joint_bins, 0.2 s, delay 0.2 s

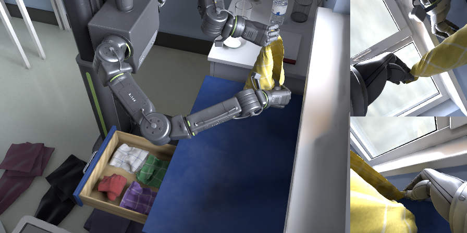R joints 68 39 -56 81 93 -39 48, 661 -88 353, 0 90 -44, 100 0 0, 0, tips 11 36 105, 17 41 105, 3 41 106, -11 38 102, -23 40 91. L joints 134 -10 -112 72 64 -80 18, 595 -67 544, 59 75 -31, -79 62 0, 0, tips 12 -36 105, 17 -44 106, 2 -40 107, -10 -38 102, -23 -40 91. Torso joints 566. Base. Camera 606 -992 1217, -23 60 -77, 95 32 -3

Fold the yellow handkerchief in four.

128 137 130 131 131 121 119 0 128 128 128 128 128 128 128 128 128 128 128 128 128 128 128 126 143 133 149 116 142 127 0 128 128 128 128 128 128 128 128 128 128 128 128 128 128 128 128 128 128 128
